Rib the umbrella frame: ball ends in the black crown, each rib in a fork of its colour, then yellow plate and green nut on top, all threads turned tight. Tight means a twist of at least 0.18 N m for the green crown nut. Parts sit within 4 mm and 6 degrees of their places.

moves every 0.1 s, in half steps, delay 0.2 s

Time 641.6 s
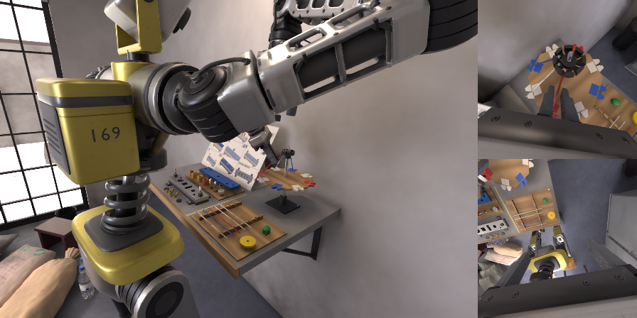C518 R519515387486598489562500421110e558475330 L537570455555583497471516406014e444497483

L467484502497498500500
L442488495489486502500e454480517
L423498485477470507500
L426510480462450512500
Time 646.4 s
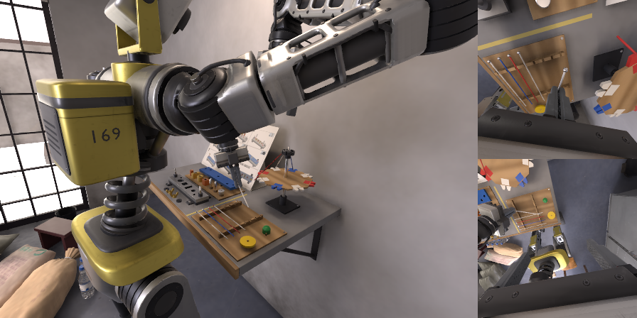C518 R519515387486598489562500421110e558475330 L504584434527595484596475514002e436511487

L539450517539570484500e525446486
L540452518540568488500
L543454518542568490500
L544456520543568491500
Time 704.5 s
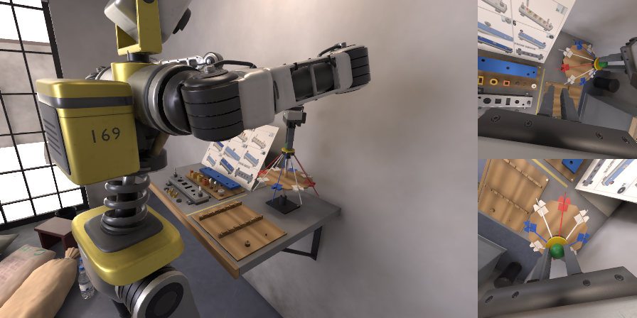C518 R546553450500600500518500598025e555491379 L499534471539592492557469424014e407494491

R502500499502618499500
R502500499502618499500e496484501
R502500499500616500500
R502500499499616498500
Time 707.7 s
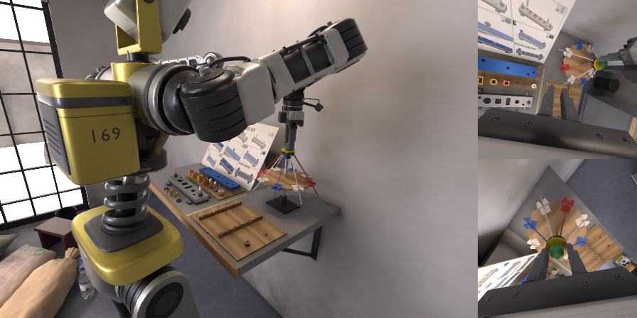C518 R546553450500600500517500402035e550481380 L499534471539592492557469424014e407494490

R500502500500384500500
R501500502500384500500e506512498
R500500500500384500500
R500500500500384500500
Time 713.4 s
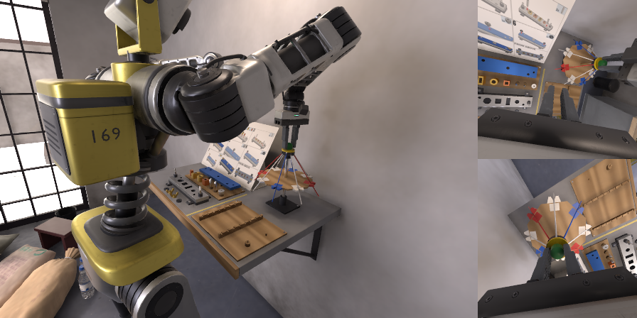C518 R546554450500600500408500461025e547476382 L499534471539592492557469424014e407494490

hold
hold
R498500501500492500500
R498500501500452500500e503504500
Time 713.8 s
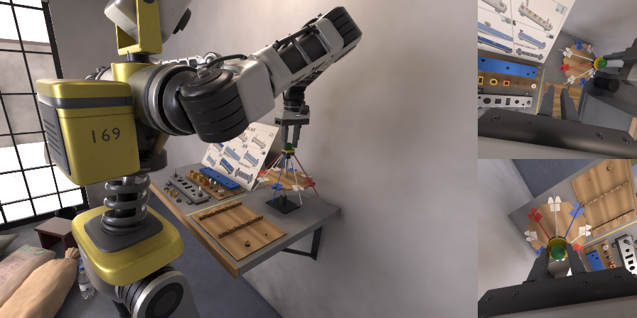C518 R547554450500600500408500460034e547476381 L499534471539592492557469424014e407494490

R500500500500408500500
R500500500500388500500
R500502500500384500500
R500500500500384500500
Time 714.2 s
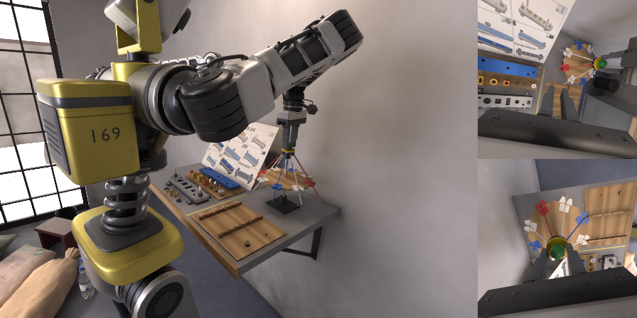C518 R546554450500600500436500423034e548477381 L499534471539592492557469424014e407493490

R500500500500384500500
R499500498500384500500
R500500500500384500500e506510498
R500500500500384500500
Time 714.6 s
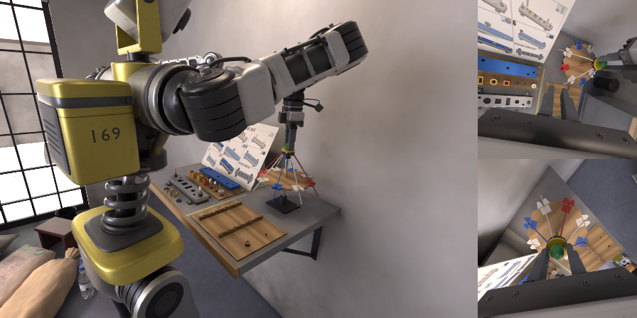C518 R546554450500600500518500402034e551482380 L499534471539592492557469424014e407494490

R500500500500384500500
R500500500500384500500
R500500500500384500500
R500500500500384500500
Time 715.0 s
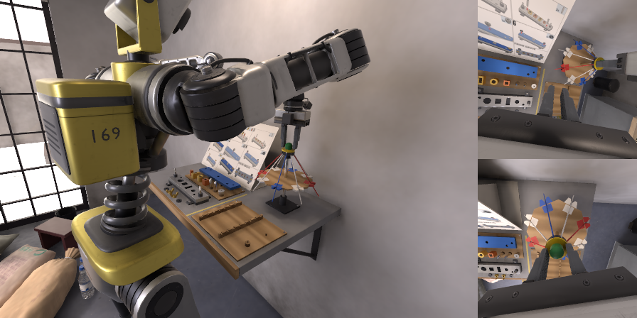C518 R546554450500600500587500451034e553485379 L499534471539592492557469424014e407494490

R500500500500384500500
R500500500500384500500e503508500
R500500500500384500500
R498500501500384500500
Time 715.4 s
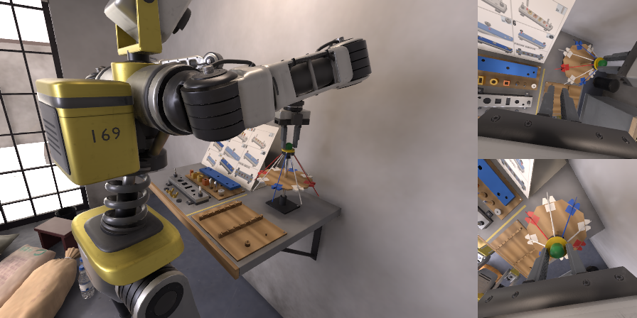C518 R546554450500600500594500535034e554489379 L499534471539592492557469424014e407494490

R500500500500384500500
R500500500500384500500
R500500500500384500500
R500500500500384500500e502504499
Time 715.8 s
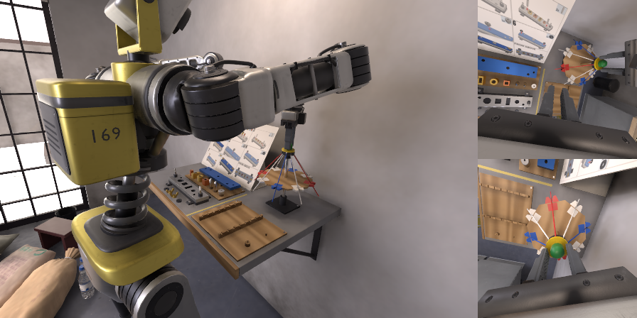C518 R546553450500600500533500594034e555491378 L499534471539592492557469424014e407494490

R500500500500384500500
R500500500500384500500
R502500499500384500500
R500500500500384500500
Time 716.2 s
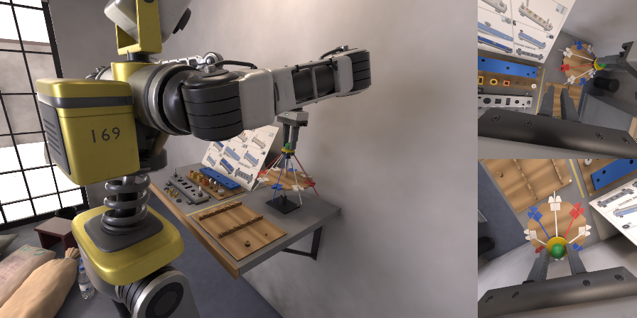C518 R546553450500600501448499586034e555493378 L499534471539592492557469424014e407493491

R500500500499392498500
R500500500499432498500
R498500501500476500500
hold
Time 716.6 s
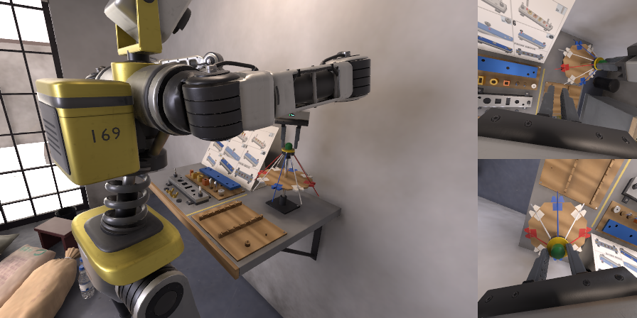C518 R546553450500600500402500522034e556495378 L499534471539592492557469424014e407493491

R500500500500500500500
hold
R500500500500500500466
hold
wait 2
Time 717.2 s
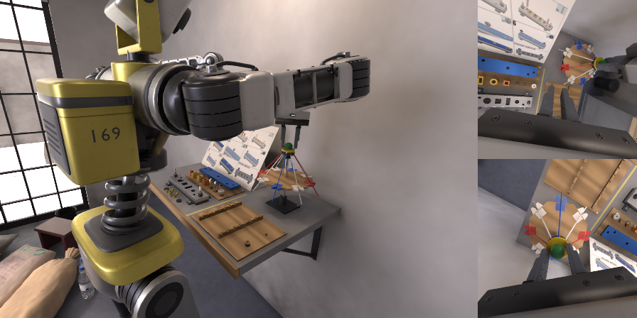C518 R546554450500600500402500517026e556496378 L499534471539592492557469424014e407494491

R500500500500508500500
R500500500500548500500e499490498
R501500502500592500500
R501500502500612500500
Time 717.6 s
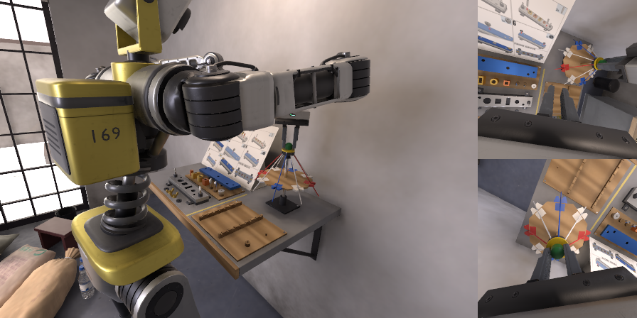C518 R546554450500600500402500520025e556496378 L499534471539592492557469424014e407493490

R503500500500616500500
R503500500500616500500
R503500500500616500500e496484501
R503500500500618500500
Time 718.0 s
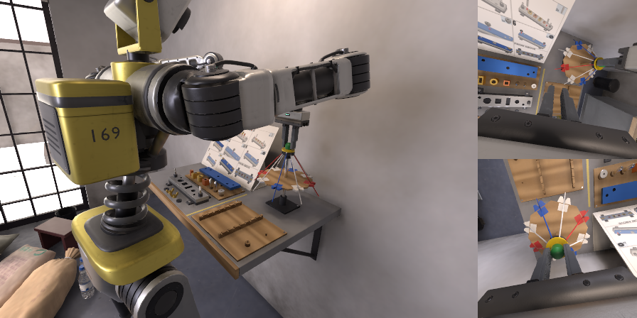C518 R546554450500600500443500582025e556494379 L498534471539592492557469424014e407493490

R503500500500618500500
R503500497500616500500
R503500497499616498500
R503500497499616498500
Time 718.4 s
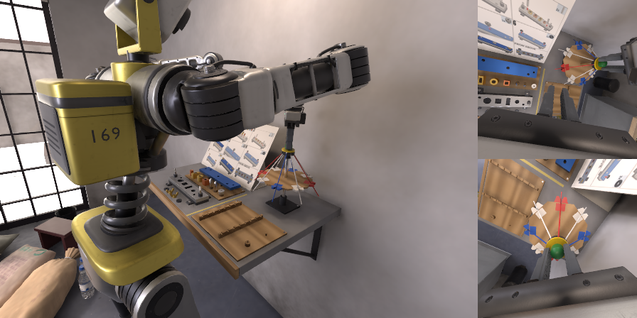C518 R546554450500600500527500596025e555491379 L498534471539592492557469424014e407494491

R503500497500616500500
R503500497500616500500e494482502
R503500497499616498500
R502500496499618498500
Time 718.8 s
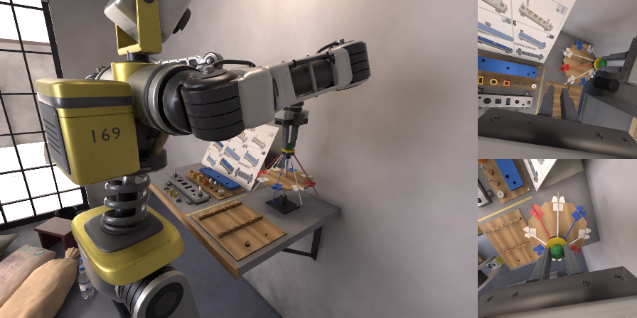C518 R546554450500600500591500541025e554489379 L498534471539592492557469424014e407494490

R502500496499618498500
R500500497500616500500
R500500497500616500500e490480504
R500500497500616500500
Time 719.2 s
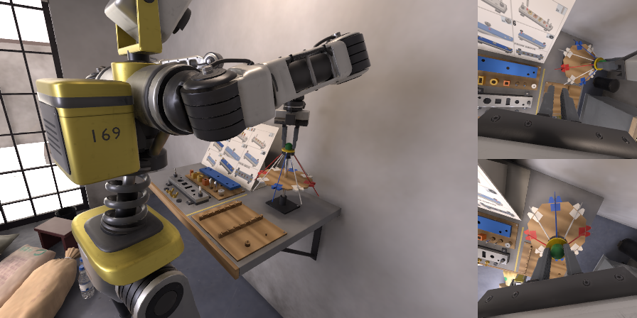C518 R546554450500600500590500456025e553486379 L499534471539592492557469424014e407493491

R500500497500616500500
R500500497498616501500
R500500497500616500500
R499500498500616500500
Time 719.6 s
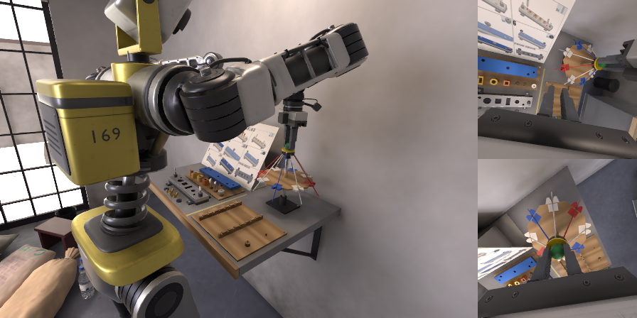C518 R546554450500600500524500403025e551482380 L499534471539592492557469424014e407494490

R499500498500616500500
R499500498500616500500e484476506
R500500500500608500500
R500500500500568500500
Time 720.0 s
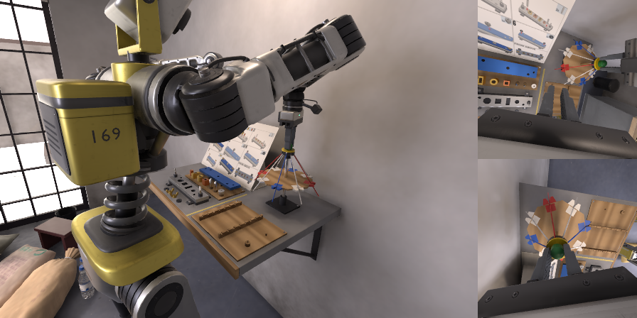C518 R546554450500600500441500420025e549479381 L499534471539592492557469424014e407494490

R500500500500524500500
hold
hold
R500500500500500500510
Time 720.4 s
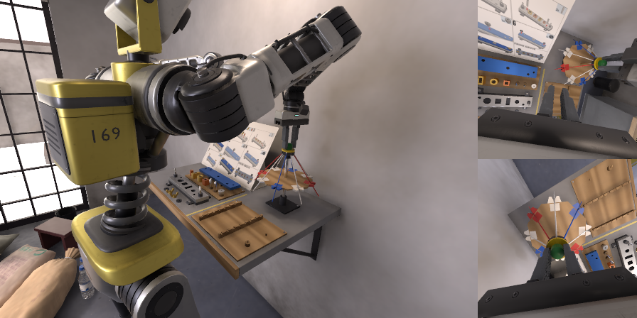C518 R546554450500600500408500460025e547476382 L499534471539592492557469424014e407494490

R500500500500500500509
hold
hold
R500500500500472500500
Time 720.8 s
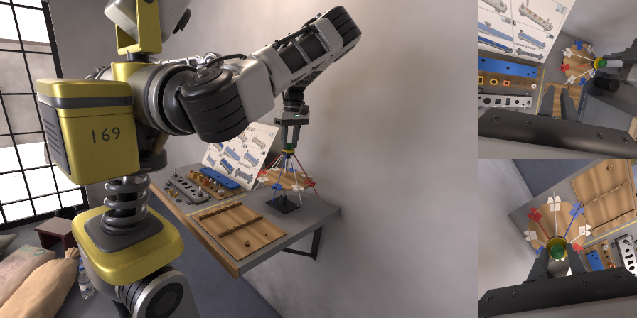C518 R546554450500600500408500460034e547476382 L499534471539592492557469424014e407494491

R500500500500426500500
R500500500500394500500
R502500499500384500500
R500500500500382500500
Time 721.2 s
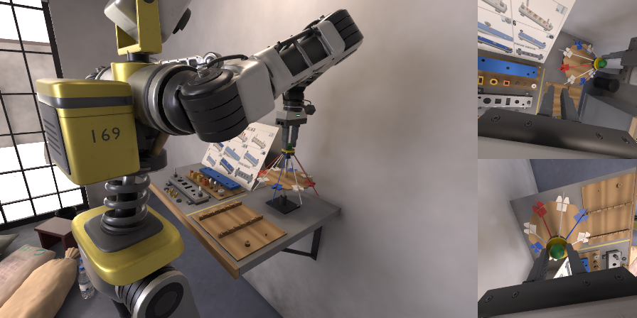C518 R546554450500600500429500430034e548477381 L499534471539592492557469424014e407494490

R500502500500382500500
R500500500500382500500
R500500500500382500500e506512498
R500500500499382498500
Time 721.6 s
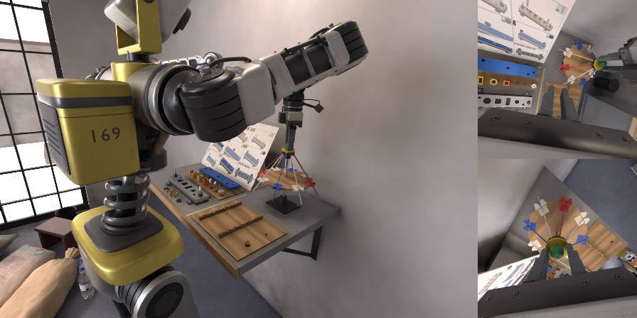C518 R546554450500600500510500400034e551482380 L499534471539592492557469424014e407494490

R500500500500382500500
R500500500500384500500
R500500500500384500500
R500500500500382500500
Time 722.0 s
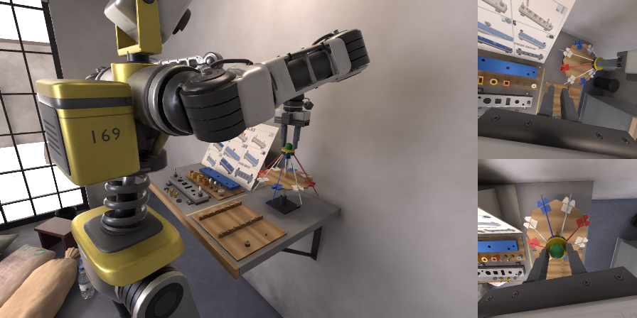C518 R546554450500600500583500445034e552485379 L499534471539592492557469424014e407494490

R500500500500382500500e504508499
R500500500500382500500
R500500500500382500500
R500502500500408500500
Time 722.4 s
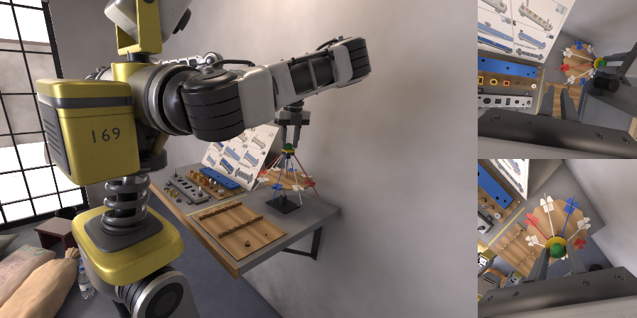C518 R546554450500600500596500529034e554488379 L499534471539592492557469424014e407494490

R500500500500456500500
hold
R500500500
hold
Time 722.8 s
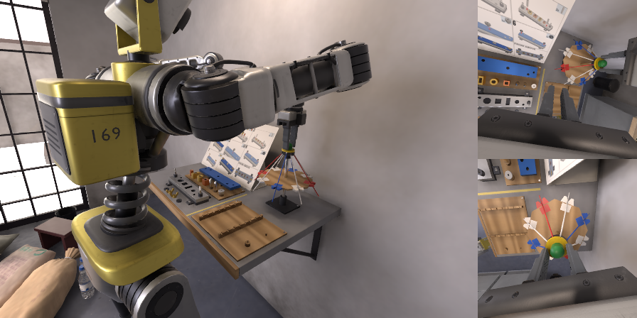C518 R546554450500600500567500574034e555490378 L499534471539592492557469424014e407494491

R500500500500500500466
hold
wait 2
R500500500500526500500
R500500500500572500500
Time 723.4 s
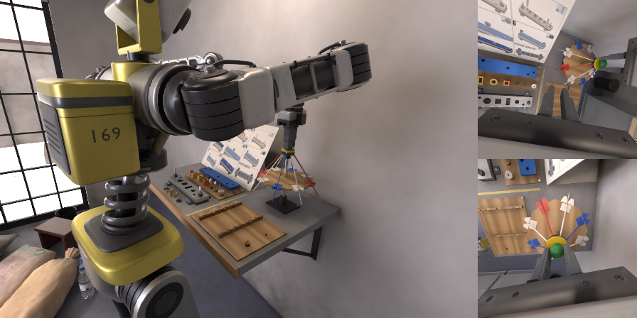C518 R546554450500600500567500574025e555490378 L499534471539592492557469424014e407494491

R500500500500604500500
R500500500500612500500e493482504
R500500500500614500500
R501500502500614500500
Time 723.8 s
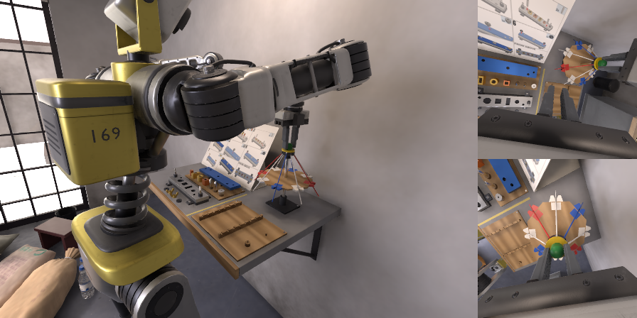C518 R546554450500600500593500536025e554489379 L499534471539592492557469424014e407494490

R501500502500614500500
R501500502500614500500
R503500500500616500500e491482502
R503500500500616500500
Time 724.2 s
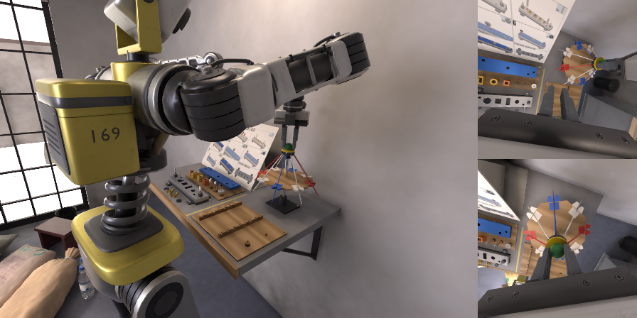C518 R546554450500600500588500453025e553486379 L498534471539592492557469424014e407494490

R503500500500614500500
R503500500500614500500
R502500499500616500500
R502500499499616498500
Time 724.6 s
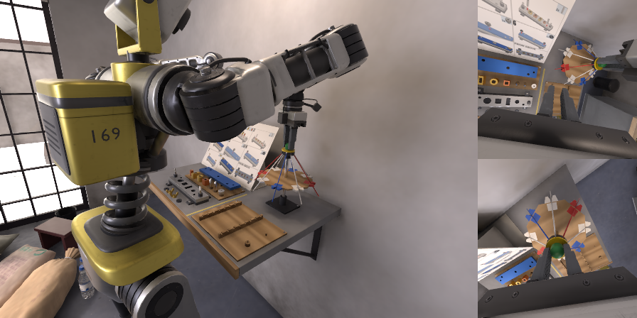C518 R546554450500600500522500403026e551483380 L498534471539592492557469424014e407494490

R502500499499618498500e484476506
R500500500500618500500
R500500500500592500500
R500500500500544500500
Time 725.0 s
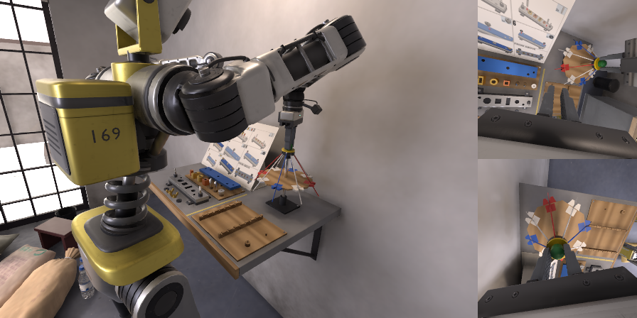C518 R546554450500600500441500420025e549479381 L499534471539592492557469424014e407494490

R500500500500512500500
hold
hold
R500500500500502500525
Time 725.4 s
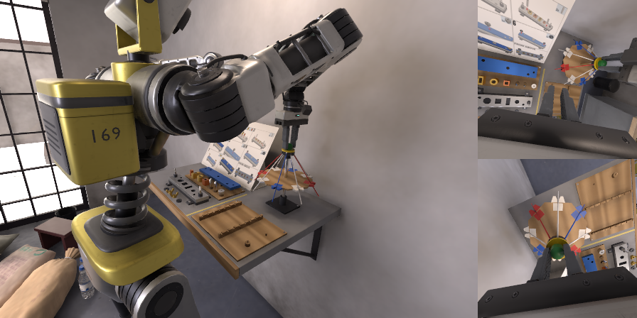C518 R546554450500600500413500450025e547477381 L499534471539592492557469424014e407494490

hold
R500500500500500500500
hold
R500494500
R500482500
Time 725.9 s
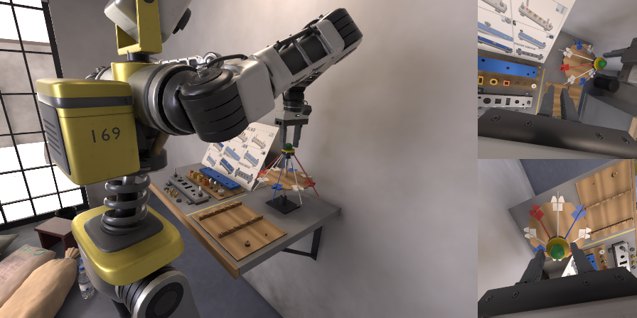C518 R546554450500600500413500450050e547477381 L499534471539592492557469424014e407494491

R499462498
R496442495
R488426489
R477422483
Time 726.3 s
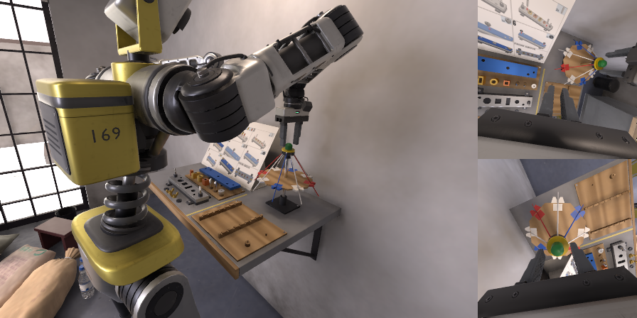C518 R546550450500600500413500450050e547475380 L499534471539592492557469424014e407494490

R474434480
R478454484
R488476489
R493492495
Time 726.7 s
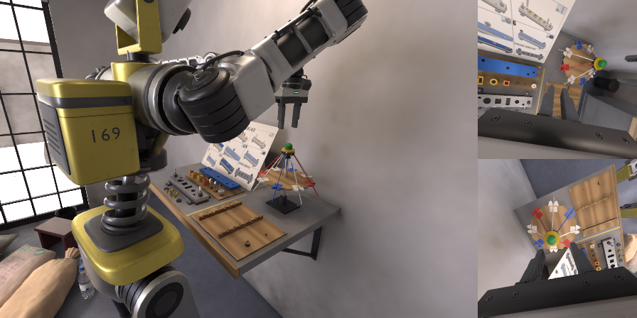C518 R542534446500600500413500450050e545467375 L499534471539592492557469424014e407494490

R499498498
hold
hold
R509516508500472500500
R519536515500440500495
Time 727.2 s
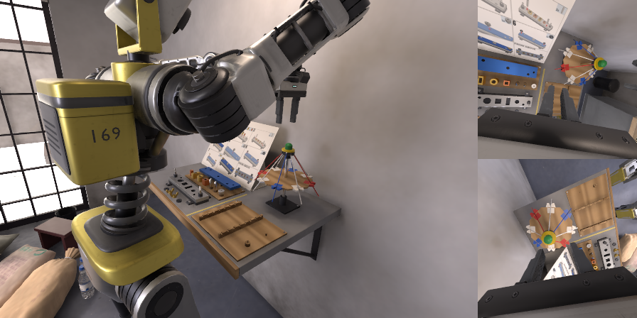C518 R540531445500600500413500450050e544465374 L499534471539592492557469424014e407494491

R526556520500416500500
R526568520500402500495
R518568514500404500500
R509560508500418500494e511536512
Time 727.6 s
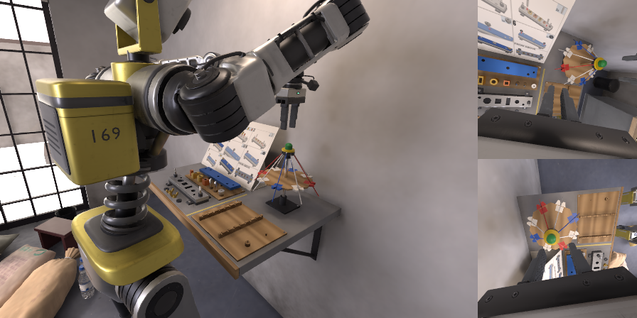C518 R544538448500600500439500421045e547471377 L499534471539592492557469424014e407494490

R503546503500444500500
R500532500500470500500
R498518501502486499500
R500510500502496499466
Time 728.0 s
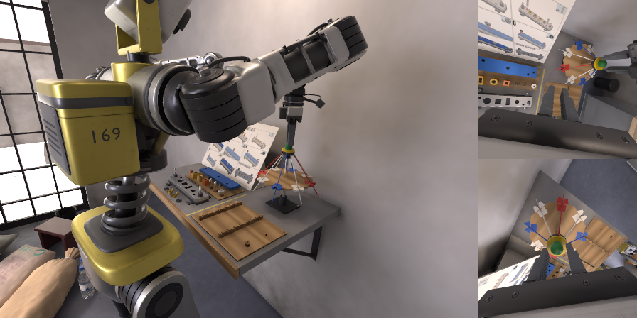C518 R547551450500600499494499400034e550480380 L499534471539592492557469424014e407494490

hold
hold
hold
R499504498498508501500
R499504498498540501500
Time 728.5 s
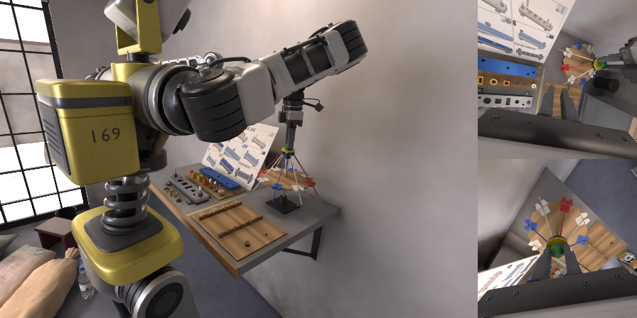C518 R546553450500600500500500400025e551481380 L499534471539592492557469424014e407494490

R500504497500574500500
R502502499500592500500
R502502499498592501500
R502502499500558500500
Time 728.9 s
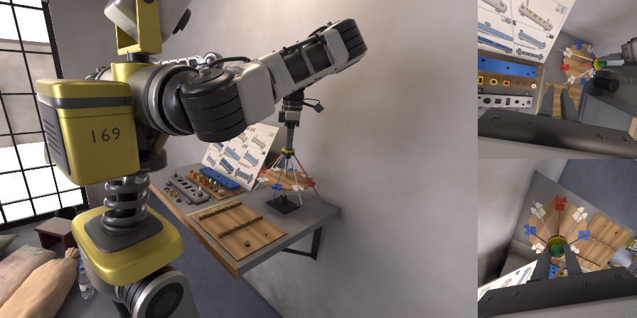C518 R546553450500600500474500404026e550480380 L499534471539592492557469424014e407494490

R500502500500522500500
hold
hold
R500502500500502500525
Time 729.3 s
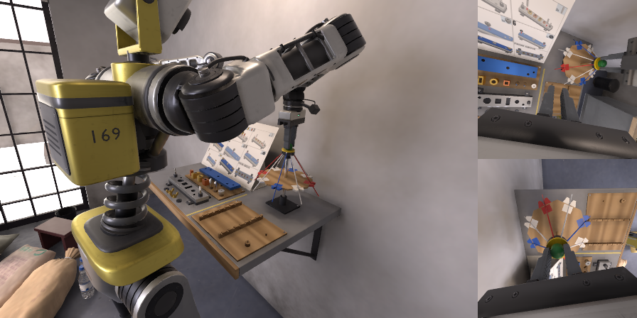C518 R546554450500600500436500423025e549479381 L499534471539592492557469424014e407494490

hold
hold
hold
R500496500
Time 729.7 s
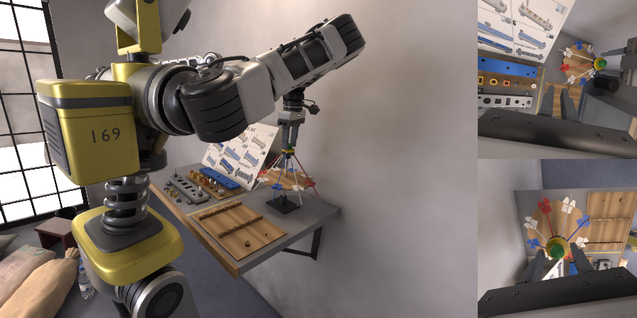C518 R546554450500600500436500423050e549479381 L499534471539592492557469424014e407494490

R500486500
R500474500
R497452497
R492434494
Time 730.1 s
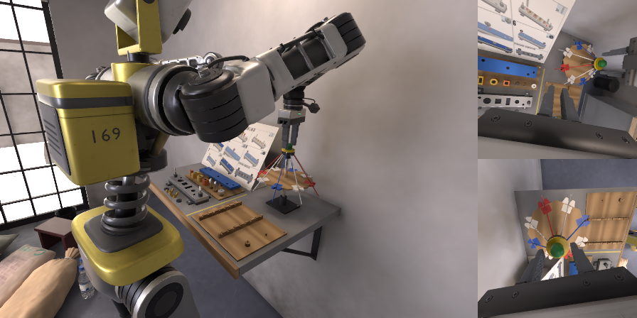C518 R546552450500600500435500424050e549478380 L499534471539592492557469424014e407494490

R482424486
R474424480
R476442481
R482466486
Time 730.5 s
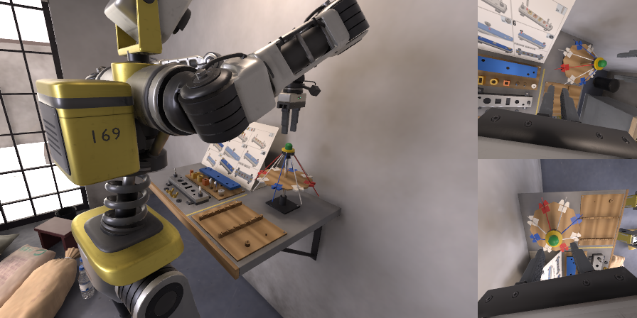C518 R544537448500600500435500424050e548472377 L499534471539592492557469424014e407494490

R491486492
R497496497
hold
hold
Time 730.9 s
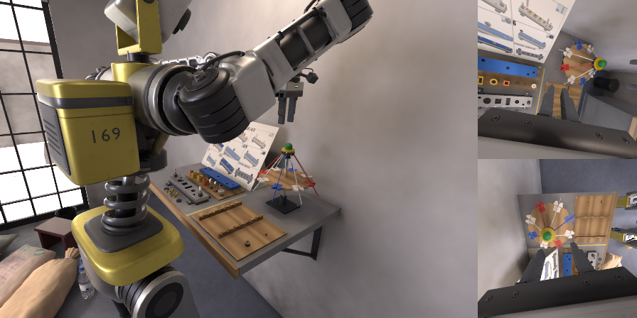C518 R540531445500600500435500424050e546467374 L499534471539592492557469424014e407494490

hold
hold
hold
hold
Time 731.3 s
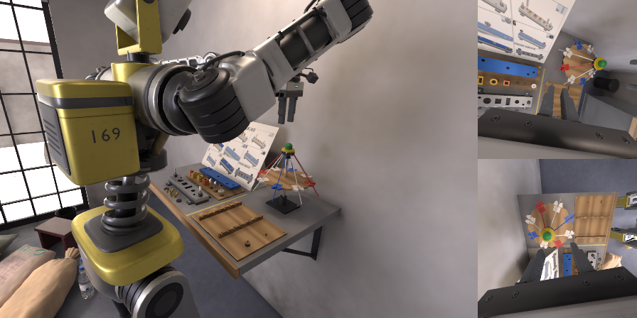C518 R540531445500600500435500424050e546467374 L499534471539592492557469424014e407494490

hold
hold
hold
hold
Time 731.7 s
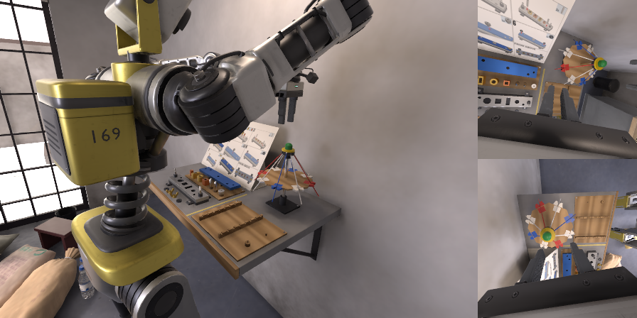C518 R540531445500600500435500424050e546467374 L499534471539592492557469424014e407494490

done
